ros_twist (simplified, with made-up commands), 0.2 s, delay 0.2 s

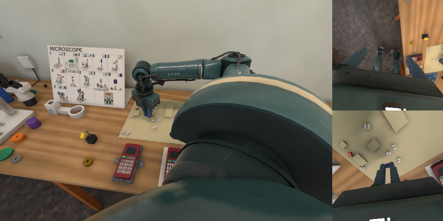R 387 -398 848, 0 0 -100, -100 0 0, 13. L 471 96 1120, 0 0 -100, 0 -100 0, 110. Base. Head -57 43. Camera 74 -69 1286, 40 -61 -68, -84 -55 0

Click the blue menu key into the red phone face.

right_twist: {linear: {x: -0.079, y: 0.259, z: -0.003}, angular: {x: 0.00, y: 0.00, z: 0.64}}
right_gripper: {position: 0.009}
left_twist: {linear: {x: 0.000, y: 0.000, z: 0.000}, angular: {x: 0.00, y: 0.00, z: 0.00}}
left_gripper: {position: 0.110}
cmd_vel: {linear: {x: 0.000, y: 0.000}, angular: {z: 0.00}}
head: {pan: 0.00, tilt: 0.00}
